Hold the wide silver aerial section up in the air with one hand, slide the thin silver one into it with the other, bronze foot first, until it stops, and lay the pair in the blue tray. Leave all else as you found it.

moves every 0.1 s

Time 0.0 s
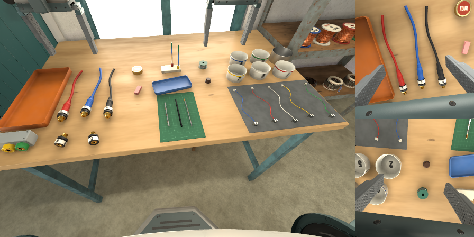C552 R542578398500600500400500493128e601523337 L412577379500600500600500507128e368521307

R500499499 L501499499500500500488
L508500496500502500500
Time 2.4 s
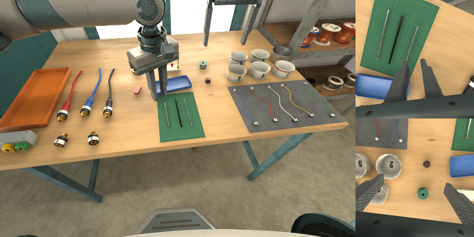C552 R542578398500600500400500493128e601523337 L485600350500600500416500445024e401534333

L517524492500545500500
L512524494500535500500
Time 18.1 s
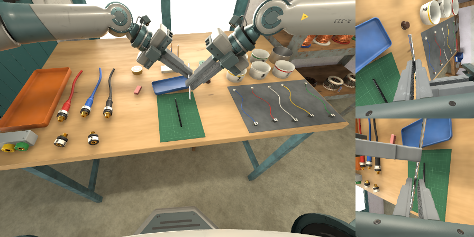C552 R509592356435576500576565497015e629529321 L510592371577564499564423499005e387538327

hold
R500499499
R500499493
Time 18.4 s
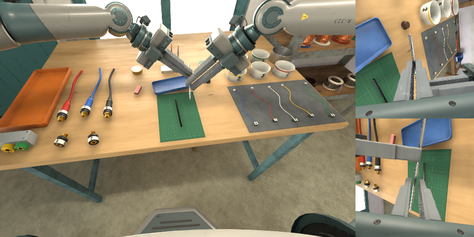C552 R509592356435576500576565497015e629529321 L510592371576564499564424499005e387538327

R499499482e503495496
R499499471e505492493
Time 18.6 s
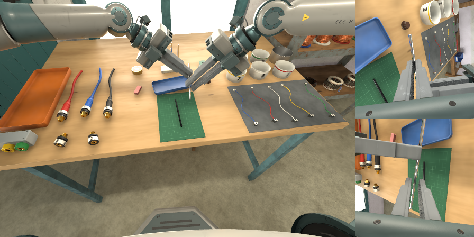C552 R509592355435576500576565497015e630529320 L510592371576564499564423499005e387538327

R498499465
R498499465
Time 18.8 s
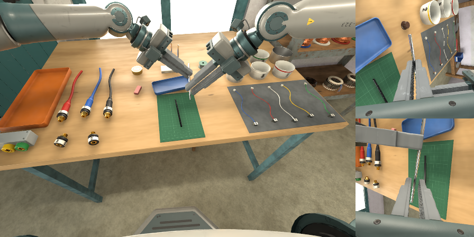C552 R509592349435576501576565497015e631527319 L510592371577564499564423499005e387538327

R498499471
R499500479
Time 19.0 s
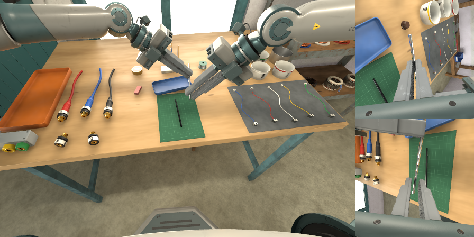C552 R509592344435576501576565497015e632526318 L510592371577564499564423499005e387539327

hold
hold
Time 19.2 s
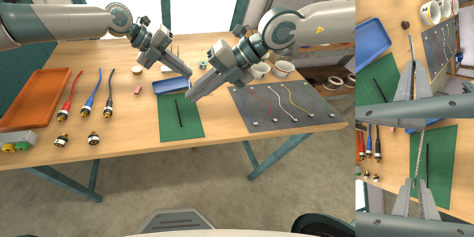C552 R509592342435576501576565497015e632526317 L510592372577564499564423499005e387539327

R499499496
R499499497500500500485
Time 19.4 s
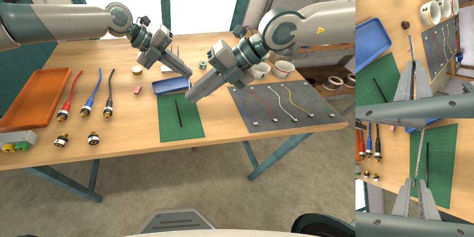C552 R509592342435576501576565497015e632526317 L510592371576564499564423499005e387539327

hold
hold
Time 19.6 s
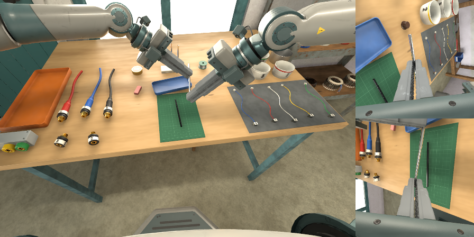C552 R508592341435576501576565497004e632526317 L510592371576564499564424499005e387539327

R500500499
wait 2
R500499510
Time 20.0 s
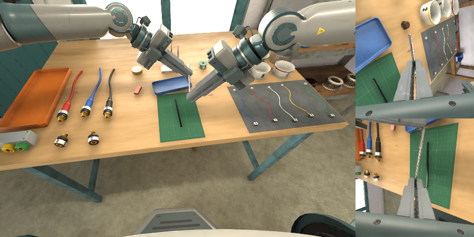C552 R509592341435576501576565498004e632526317 L510592371576564499564424499005e387539327

R500499522
R500499532
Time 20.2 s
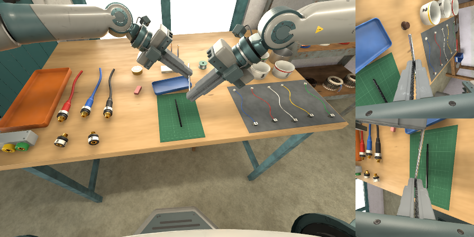C552 R509592343435576500576565498004e632527318 L510592372576564499564423499005e387538327

R501500536
R501500532
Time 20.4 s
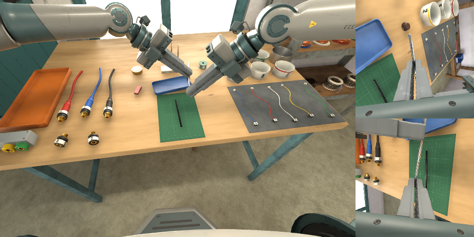C552 R509592349435576499576565498004e631528319 L510592372576564500564424499005e387538327

R501499527
R501499521
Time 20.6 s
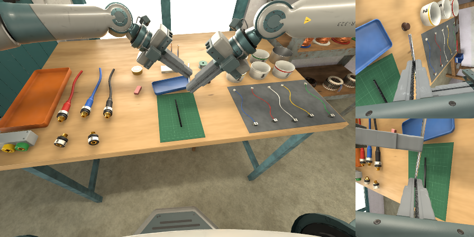C552 R509592353435576499576565498004e630529320 L510592372577564500564423499005e387538327

R500499516
R500499511
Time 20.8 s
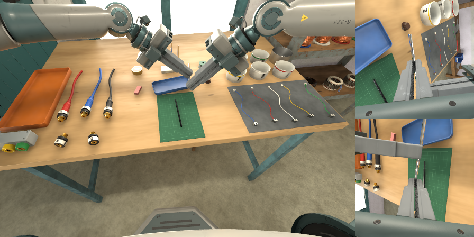C552 R509592356435576500576565498004e629530321 L510592372576564500564424499005e387538327

hold
hold
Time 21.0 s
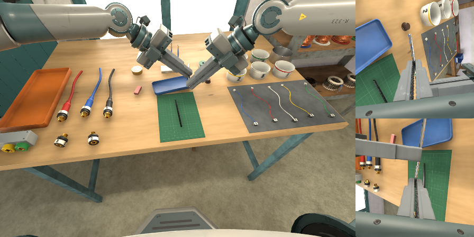C552 R509592357435576499576565498004e629530321 L510592372577564500564423499005e387538327

hold
R500499499e500496499
R500499496
